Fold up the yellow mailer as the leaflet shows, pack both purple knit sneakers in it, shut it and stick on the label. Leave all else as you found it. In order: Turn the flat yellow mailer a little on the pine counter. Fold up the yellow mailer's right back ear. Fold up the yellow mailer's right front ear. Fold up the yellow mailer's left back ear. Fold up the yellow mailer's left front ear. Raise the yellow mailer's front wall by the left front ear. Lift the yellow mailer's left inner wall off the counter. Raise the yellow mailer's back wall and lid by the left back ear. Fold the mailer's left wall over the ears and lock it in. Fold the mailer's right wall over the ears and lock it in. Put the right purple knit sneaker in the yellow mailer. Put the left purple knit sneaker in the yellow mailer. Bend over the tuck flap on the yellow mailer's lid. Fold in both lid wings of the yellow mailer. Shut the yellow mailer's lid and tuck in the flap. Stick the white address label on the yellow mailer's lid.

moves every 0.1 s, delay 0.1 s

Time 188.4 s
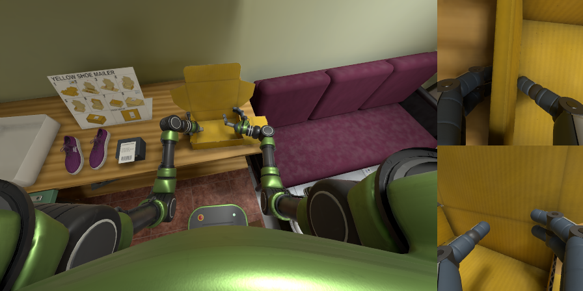C563 R516666382444502583583496556053t500465645i512534646m488535647e555652257 L463686363497593537600500510012t500512640i512483644m488483644e445651253

Rm500499500 Li500518495m500515496
L498501499
L498501499500500498500t500488496i500518494m500515495
L497501500500500495500t500487495
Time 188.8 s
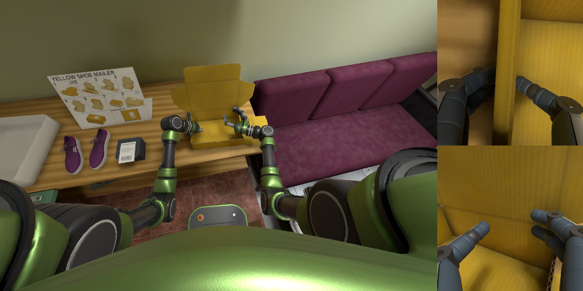C563 R515666382444502583583496556052t500465645i512534646m488534647e555652257 L462686363495593537600501510011t500514642i512486645m488486645e444651253

L496501500500500493500t500486495
L495501500501500492500m500514494
L495502499501500492500
L495502499501500493500t500484493m500513495
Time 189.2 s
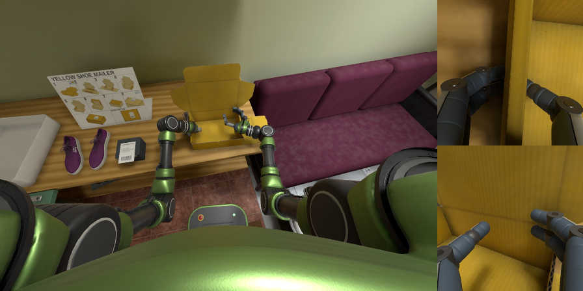C563 R515666382444502583583496556052t500465645i512534646m488534647e555652257 L461685363503592538599493510010t500515643i512488644m488488644e443651252

hold
L497502500500500497500
L497502500500500499500
hold
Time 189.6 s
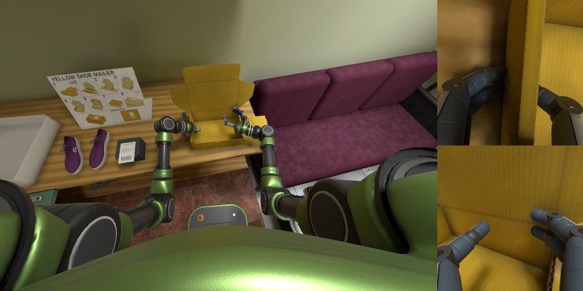C563 R515666382444502583583496556052t500465645i512534646m488534647e555652257 L461686363508592538599488509009t500515643i512489644m488489644e442651252

Lt500483492i500512495m500511495
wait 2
L499501500502499505500t500485494i500510496m500509496
L500500500504498510500t500489497i500507498m500506498
L501499500505497514500t500492498i500505499m500503499
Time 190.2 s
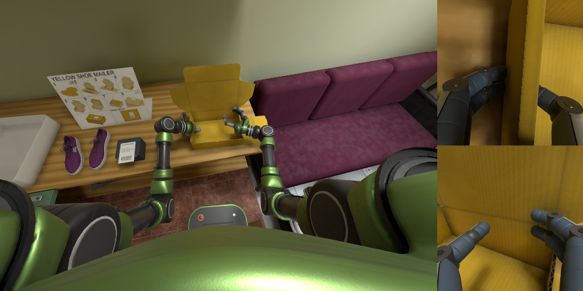C563 R515666382444502583583496556052t500465645i512534646m488534647e555652257 L461685363503592540599492510010t500515643i512489645m488489644e443651251

L502499500506497515500t500494499i500504499m500502500
L501498500510498511500t500496499i500503498m500501499
Rm500501500 L500497500513499507500t500497499i500503498m500501499
L500499500514500503500t500499500i500502499m500500499
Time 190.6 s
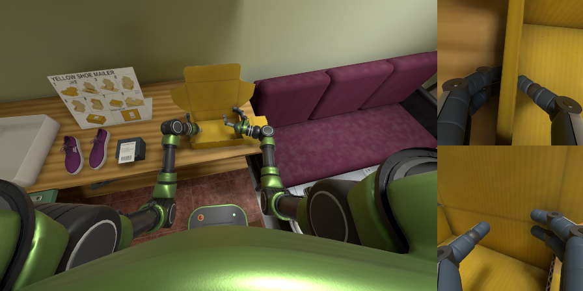C563 R515666382444502583583496556052t500465645i512534646m488534647e555652257 L461685363490587549599505512011t500516644i512487645m488487645e444652246

L500501500511500502500t500501500i500501499m500499500
L500506500507500501500t500499500i500502499
L500510499t500499500i500501500m500499501
L500514499
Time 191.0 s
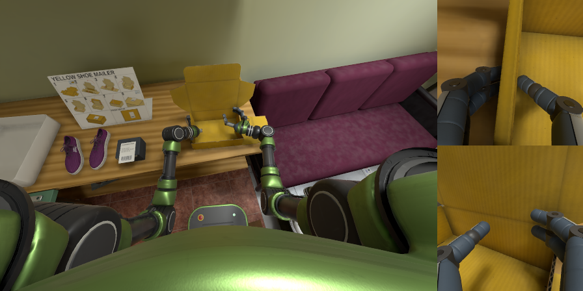C563 R515666382444502583583496556053t500465645i512534646m488535647e555652257 L461684364489581557599505513013t500517644i512487645m488486645e444653242

L500516499501500500500
L500516499t500498499m500501500
Rm500500501 Lt500497499
L499514499t500497499i500503499m500502499
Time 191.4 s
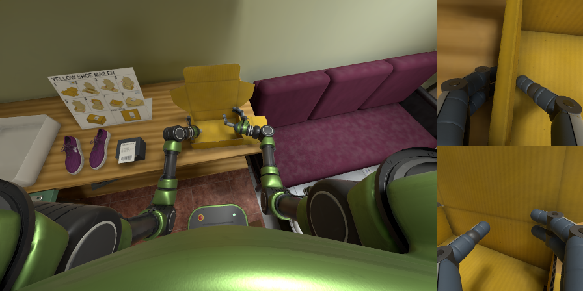C563 R515666383444501583583497556053t500465645i512534646m488535647e554652258 L461686365487582556599506514013t500515644i512486646m488485646e444653243

Lt500497499i500504499m500503499
Rm500499500
hold
L498511499t500495499i500506498m500505499
R500510498501499504500 L499505498t500488495i500512495m500510496
R499510498502499504500 L499498498503501498500t500481491i500518493m500516494
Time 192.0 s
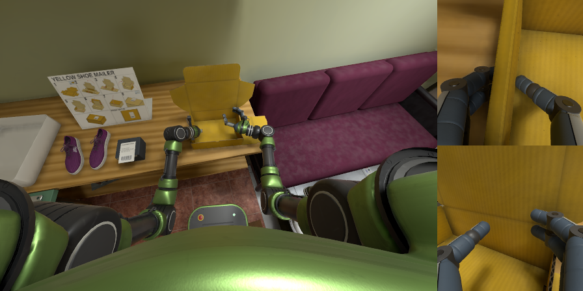C563 R515666383444502583583497556052t500465645i512534646m488534647e555652258 L461686365487582555599506514011t500514644i512486646m488486646e444653243

R499510498503499504500 L499495498502501498500
R499511497503499504500m500500499 L499494498501502497500t500482491i500518493m500517493
R499511497503499504500 L500494499501503496500t500486493i500519491m500518492
L500495499500505494500
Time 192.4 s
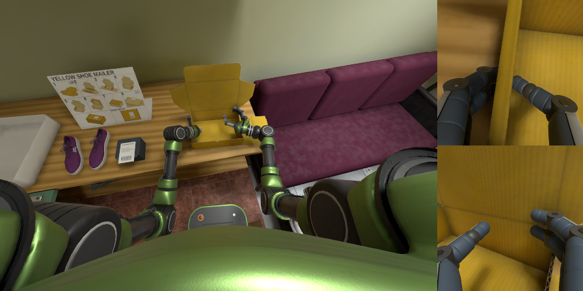C563 R515666382444500583583496556052t500465645i512534646m488533646e555652257 L461685363487583555599506515004t500509642i512488646m488488646e444653242

Rm500502500 L499496499500506492500i500519491
L498497499500507491500
Rm500502501 L498498499501507491500
L499498498502506492500
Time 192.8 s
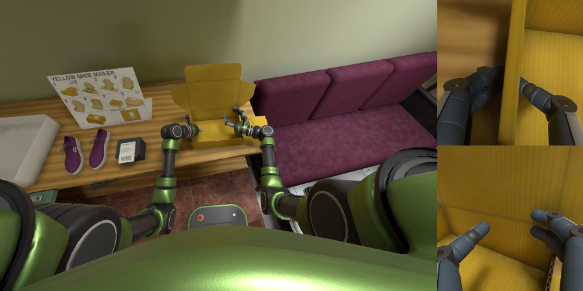C563 R515666382444500583583496556052t500465645i512534646m488534646e555652257 L461684364495584553599500511004t500509642i512489646m488488646e444653244

L500499498502504494500
Lt500489495i500513494m500512494
Lt500488494m500513494
Lt500485493i500515493m500514493
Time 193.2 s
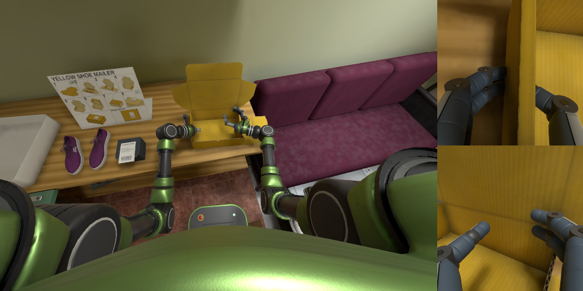C563 R516666382443500582582495557053t500465645i512534646m488535647e555652258 L461683364502584555600493507004t500510643i512489646m488489646e443653243

L501501499t500483491i500517492m500516492
Rm500499500 L501501499500500500500t500485493i500515493m500514493
L502502499501499502500t500490495i500512495m500511495
L503503498502497505500t500494498i500508497m500508497
L503505498503496507500t500498500i500505498m500505498
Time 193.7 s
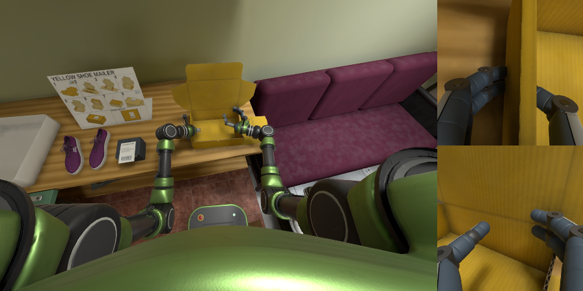C563 R516666383443500582582495557053t500465645i512534646m488535647e555652258 L461683364502583555600494507004t500511643i512489646m488489645e443653243

Rm500499500 L504506499503495507500
L503508500502496506500t500496499m500504498
L503510500i500506498m500505498
L503513500501498503500m500504499
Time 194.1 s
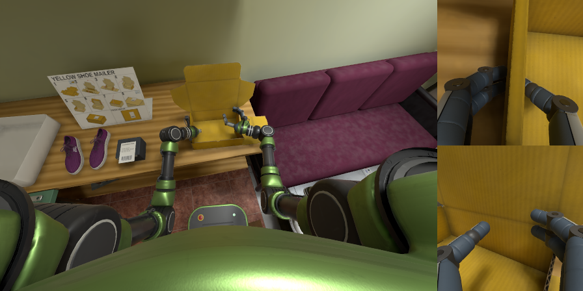C563 R516666383443500582582495557052t500465645i512534646m488534647e556652258 L461685364493582557599500511006t500512644i512489646m488489645e444653241

L503517500i500505498m500503499
R501511497 Li500504499
L503517500t500496499
hold
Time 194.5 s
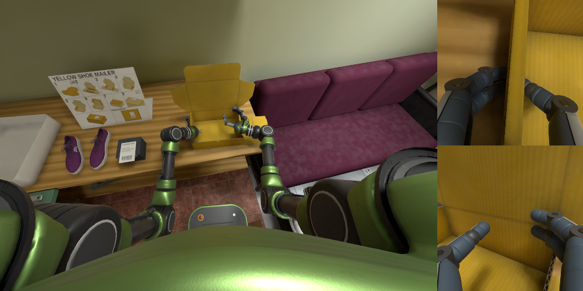C563 R515666383443500582582495557052t500465645i512534646m488534647e555652260 L461685364493582556599501511006t500512644i512489646m488489645e444653243

L503516500t500497499
hold
R501508496t500504500i500496500m500495500 L503515500t500498499i500503499m500502500
R502496494t500512500i500488500m500488500 L503512500t500499500i500501500m500501500
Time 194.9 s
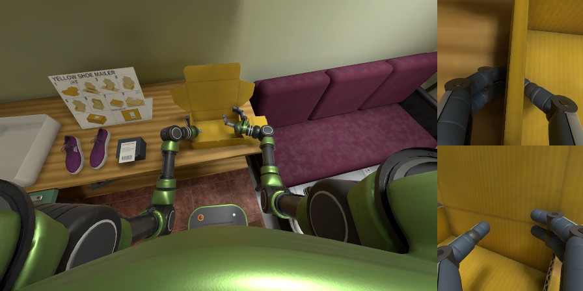C563 R515666384443500582582495557052t500465645i512534646m488534647e555652260 L461685364493583556599500511006t500512644i512489646m488489645e444653243

R504481491500500504500t500512500m500488500 L503507500t500501500i500499500m500499500
R515467490493502506500t500512500i500488500m500488500 L503500500t500502500i500498500m500498500
R528459490485504506500t500504499i500497499m500497499 L503492498t500504500i500497500m500497500
R544463492474506507500t500511496i500491497m500491497 L502478495t500505500i500496500m500496500
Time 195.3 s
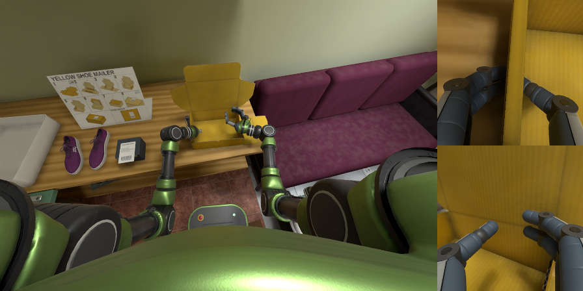C563 R518659380444502583583501556026t500479646i512521646m488522647e555652253 L461685363493583555599501511010t500514644i512487646m488487646e444653241

R555471494467507508500t500502500i500499500m500498500 L502463491t500513500i500487500m500488500
R562479498462509509500t500508498i500494499m500493499 L502451488501499501500t500520501i500480500m500480501
R563486500460509509500t500497502i500501502m500500502 L505448487498500500500t500523501i500476500m500476501
R562496501459509508500t500502500i500498500m500498500 L512454490491500499500
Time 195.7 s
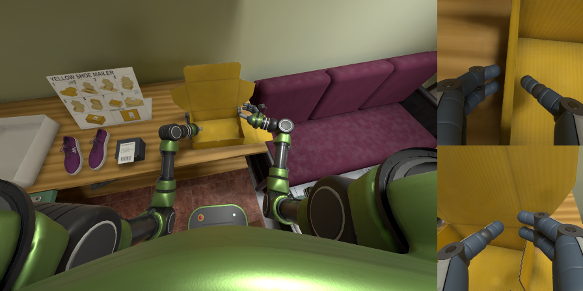C563 R536650378450529581586528543014t500485644i512517645m488516646e558652255 L462672360491582557599502512041t500530645i512472647m488472647e444653241

R559507501459508508500t500496502i500501501m500502501 L520465494484500498500t500509500
R554521500461508507500 L525478499479500498500t500504500
R547531500465508507500i500501501 L527488501477500497500
R541538499468507506500 L527495502476500497500
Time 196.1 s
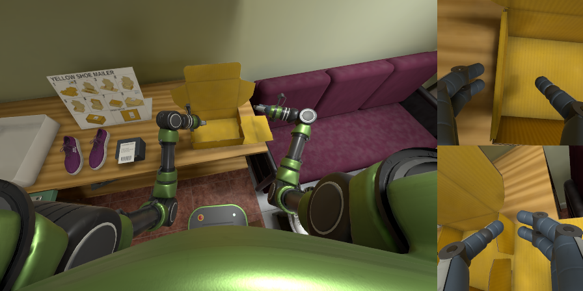C564 R554652379452557567585549520018t500482645i512517646m488517646e564649263 L467661358493589545599502512066t500542645i512459647m488459647e446651251

R538541499470507506500 L527499502476500496500
R536542499470506505500 L528504503476500496500
R536543499471506505500 L527512503477500497500
R536543500471506505500 L523528502482500497500
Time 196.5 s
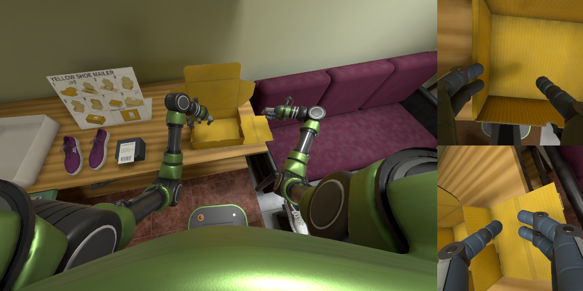C564 R569668378451576543581558489019t500481646i512518647m488518647e572644273 L478660359497599514599502511067t500543646i512459646m488459647e450644271

R534541499473506505500 L517543501487500498500
R523528498481504503500 L510555499
R511514497490502501500 L505555499
L502541497
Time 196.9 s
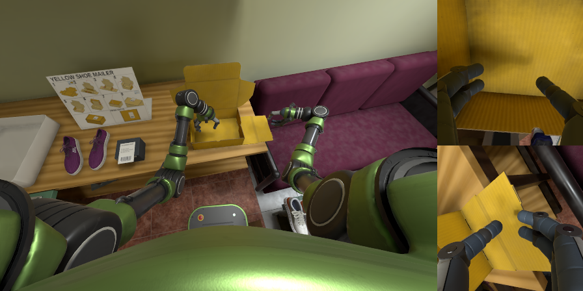C564 R580680378448583523576556468019t500481646i512518647m488518647e578639280 L484674359498600499599502511067t500543646i512459646m488459647e451643271

hold
hold
hold
hold
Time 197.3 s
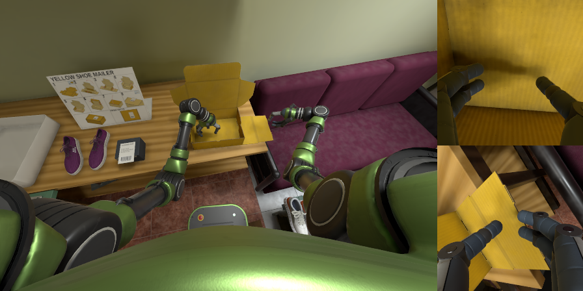C564 R580681378449583522577556467019t500481646i512518647m488518647e579639281 L485682359499600499599502511067t500543646i512459646m488459647e451644270

R502518501502501504500 L501508501
R504532502503501507500 L501516503
R501534501503501508500 L502520503
R494520499 L501518501
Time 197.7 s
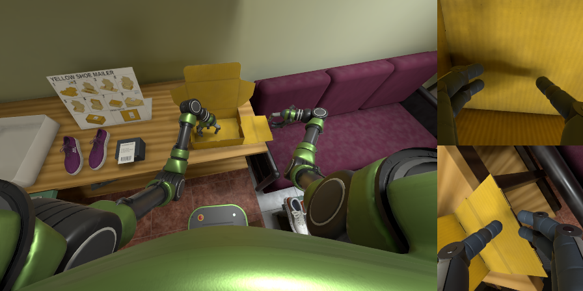C564 R581686379446581523574559468019t500481646i512518647m488518647e580638282 L485684360499600500599501511067t500543646i512459646m488459647e451644270

R482507496 L500513500
R475499495500500499500 L498512498
R478487496 L498512498
R487475499
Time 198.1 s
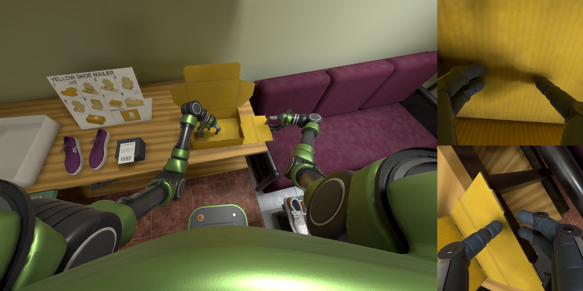C563 R576690379443579525572562469019t500481646i512518647m488518647e577639282 L485687361499600500599501511066t500542645i512459646m488459646e451644272

R492464500
R490460499501500502500 Lt500502501
R483460497502500503500 L498512498t500502501i500499501
R476464496502499505500
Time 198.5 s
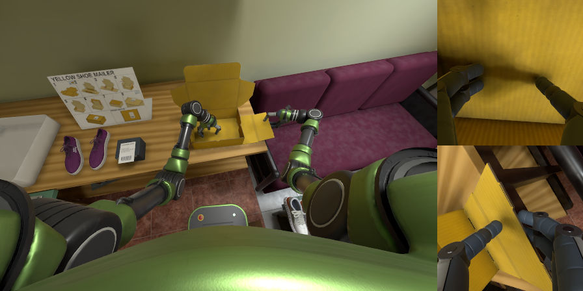C563 R572679379443578525572562469020t500481646i512518647m488519647e575641279 L485687361499600500599501511066t500542645i512459646m488458646e451644272

R473474496502495505500
R473486496501491504500m500498499 Lt500503501
R475499497501490503500m500497499
R477510497500492501500 Lm500499501
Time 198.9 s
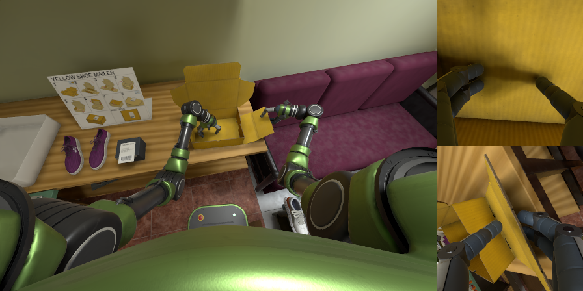C563 R564670378438575523571566475021t500481646i512518647m488520647e573642280 L485687362499600500599501511066t500542645i512459646m488459646e451644272

R481517498500494501500m500496499 Li500498501
R486520498500496500500
R491514499m500496499 Lt500504501
R493504499m500496499
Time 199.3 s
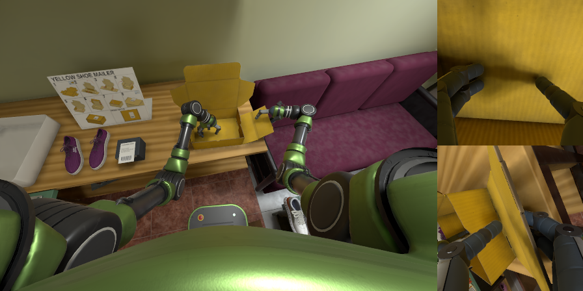C563 R558675377436574518572567480020t500481646i512518647m488518647e571642281 L485687361499600500599501511066t500542645i512459646m488459646e451644272

R490485498499497498500
R484469498499494496500
R476459498498492493500
R468458497498492490500 Lt500505501
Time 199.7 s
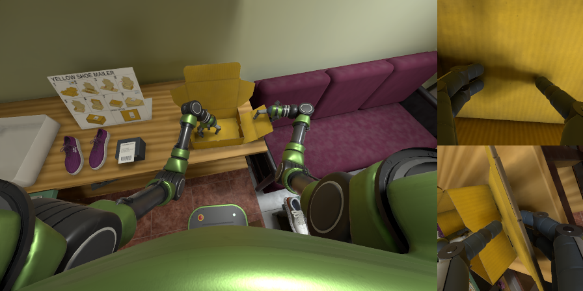C563 R555672377437576516573565482020t500481646i512518647m488518647e570642281 L485687361499600500599501511066t500542645i512459647m488459646e451644272

R459462496498491489500
R452467495498491489500 Li500497501
R447476494498491489500
R448482494499492489500 Lt500505501m500498501
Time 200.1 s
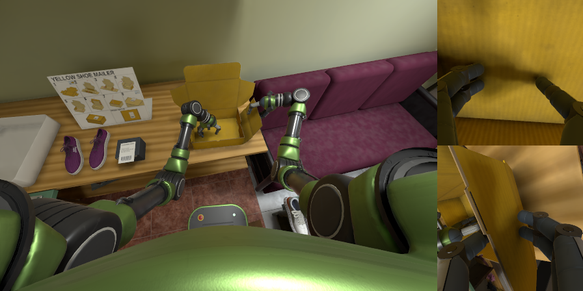C563 R541657375446584507583554490020t500481646i512518647m488518647e564641285 L485687361499600500599501511066t500542646i512459647m488459647e451644272

R473480497499494492500
R503473501500497495500
R529467504500499497500 Lt500505501i500496501
R540468504500500498500
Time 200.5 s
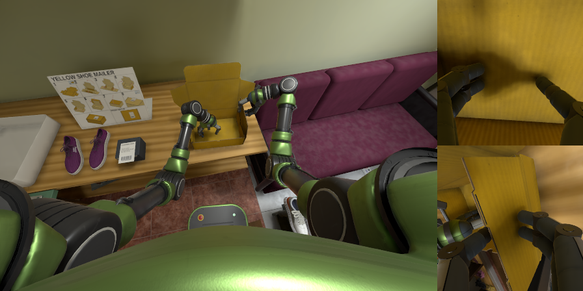C563 R534649374455589503589546495019t500481646i512518647m488517646e563638289 L486687361499600500599501511066t500543646i512460647m488459647e452644272

R546477504500501499500m500499500 Lm500497501
R546486505500502500500 Li500495500
R533494504500502500500
R517499502m500501500 Lt500506500m500497500
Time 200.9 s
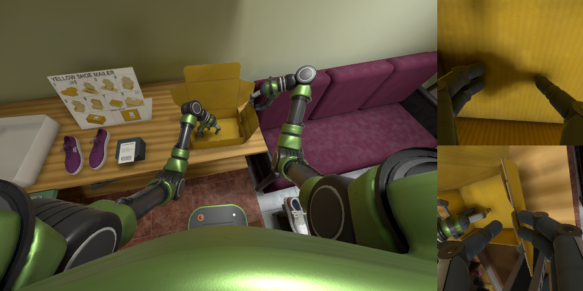C563 R547642376456590504589545494019t500481646i512518647m488516646e568635293 L485687361499600500599501511066t500542646i512459647m488459647e451644272

hold
hold
hold
Rm500501500 Lm500496501
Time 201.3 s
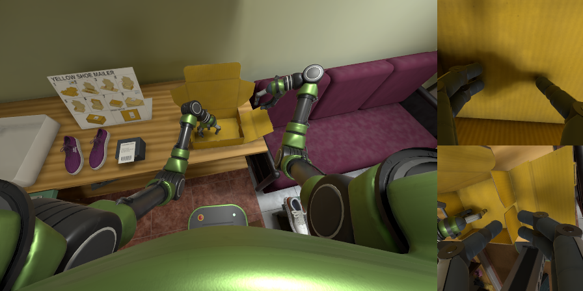C563 R551641376456590504589544493020t500481646i512518647m488518646e570634293 L485687361499600500599501511067t500542645i512457646m488459646e451644272

Lt500506501i500498501
R499501500
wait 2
R518509499506502496500t500492500i500508500m500508500
R538518497511505491500t500491500i500509500m500509500 Li500499501m500495501
R554525495516507488500
R557527494517507487500 Lt500507500
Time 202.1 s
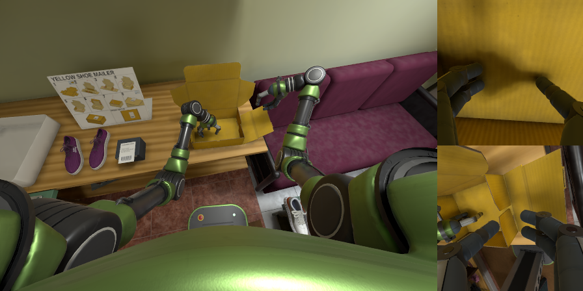C563 R559645376462591513592539493033t500474646i512524647m488525646e572637289 L485687361499600500599501511067t500542646i512458647m488459647e452644272

R556528494517507488500m500501500 Li500499500
R553530495515507489500
R542536496511507494500
R530542497507506499500
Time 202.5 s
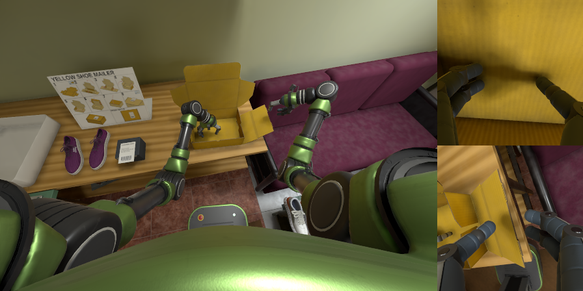C563 R578654375476591533596528492037t500472646i512527647m488527646e574642279 L485687362499600500599501511067t500543645i512458647m488459647e451644272

R516547498504505504500 Li500500501m500494501
R506547498502505506500
R494544498501505507500
R483535497501504506500
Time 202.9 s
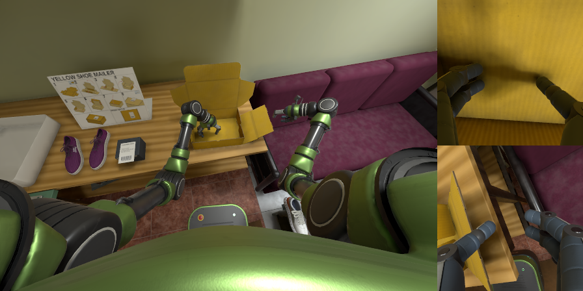C563 R584669374474588539594533488037t500472646i512527647m488527646e573645273 L485687362499600500599501511068t500543645i512458647m488459647e451644272

R473513496501501502500 Lm500494500
R466490496500498498500 Li500501500
R462473496499496495500
R459469497498495494500 Lm500495500
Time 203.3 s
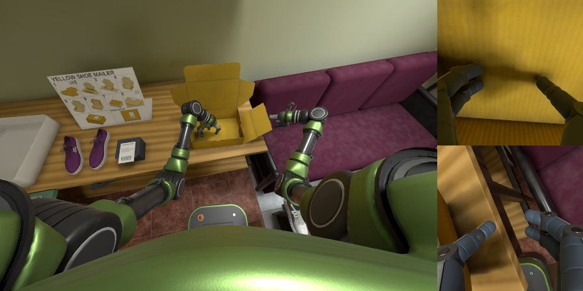C563 R576673373472588540593535487037t500473646i512527647m488527646e568647270 L485687362499600500599501511069t500543645i512458647m488457646e451644272

R458469497499495493500 Lt500506501
R456473496499494493500 Lm500495501
R453479495499494495500
R452485496498493498500 Lm500496501
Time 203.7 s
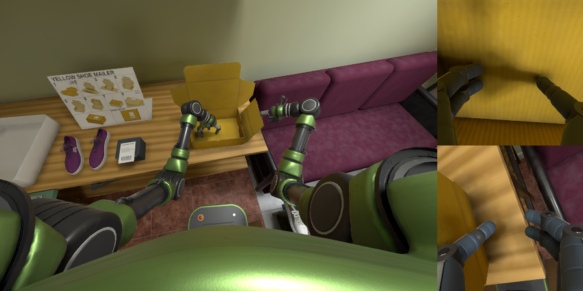C563 R561662372478590537596527492037t500473646i512527647m488527646e564647270 L485687362499600500599501511069t500543645i512458646m488457646e451644272

R451491496498493503500
R450497496498492506500 Li500501501
R451504496497491509500t500500499
R452511497497490511500 Li500502501
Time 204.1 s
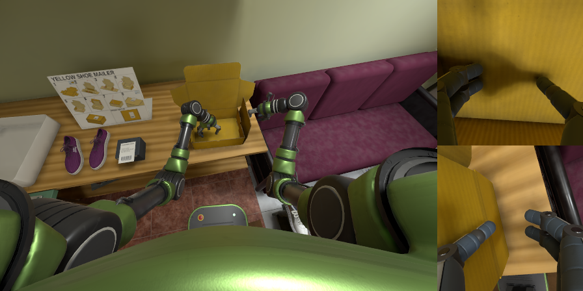C563 R545659371472590533596529500037t500473646i512527647m488527646e560648271 L485687362499600500599501511069t500543645i512458646m488457646e451644272

R457522497496490511500 Lt500505501m500497501
R463531498497491509500t500498500
R474538499500494499500t500494502
R484539500504498489500t500493502
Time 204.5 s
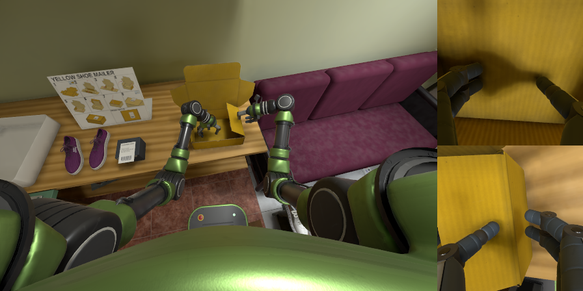C563 R530666370459587525591540509033t500477643i512527647m488527646e557648271 L485687362499600500599501511069t500543646i512457647m488457647e451644272

R492538501506500481500t500494502
R495537501507501478500 Li500502500
R497539502507501477500i500499500 Li500502500m500498500
R497538502507501478500t500506499i500496499m500497500
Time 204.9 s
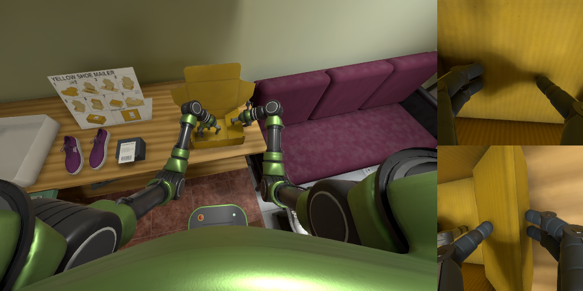C563 R527677371477592531597521512042t500468646i512527647m488528647e554649267 L485687362499600500599501511068t500543646i512458647m488458647e452644272

R499527502505501485500t500509498i500495499m500496499
R500515500503501492500t500509498i500494499m500496499
R501506500t500507499i500493499m500494499 Lt500504500
Rt500505499i500493499m500493499 Lm500498501
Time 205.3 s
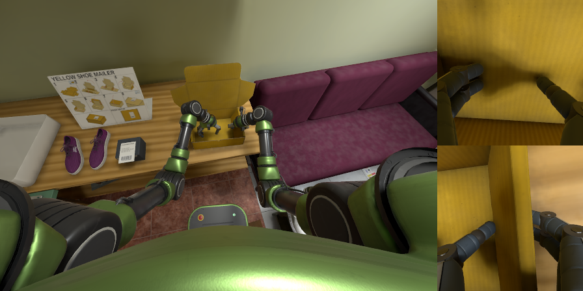C563 R527685371492593537599504511034t500475644i512525647m488526646e553650264 L485687362500600500599500511069t500544646i512458646m488458646e452644272

Rt500502500m500495500
Rt500500501i500496499m500498500
Rt500501500i500495499m500497499 Lt500503501
R500502498500500499500t500508498i500490498m500491498
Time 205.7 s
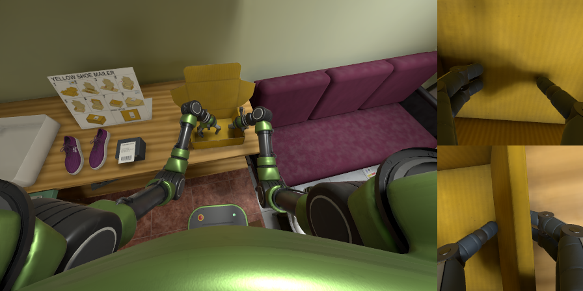C563 R528685371493593537599503511031t500476645i512524646m488524646e552650264 L485687362499600500599501511069t500543645i512458646m488458646e452644272

R501503498t500509497i500489497
R502503498500500497500t500510497i500487497m500489498 Lm500499501
R502503498500500496500t500511496i500487496m500489497
R503502498500500495500t500512496i500487496m500489497 Li500503500
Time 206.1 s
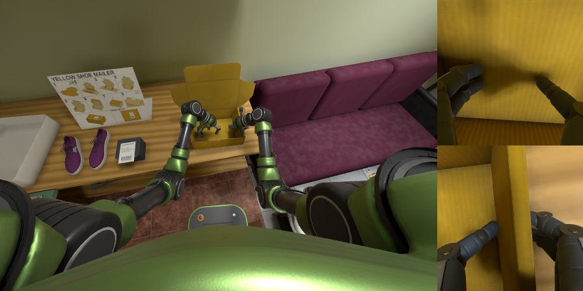C563 R528685371496593538599500511026t500478644i512521646m488521646e552650264 L485687362499600500599501511069t500543646i512458647m488458647e452644272

R503502498t500513496i500487496m500489497
R504502498499500500500i500486496m500488497 Lt500503500m500499501
R505501499499500503500t500514495i500486495m500488496 Lm500499501
R507500499499500505500
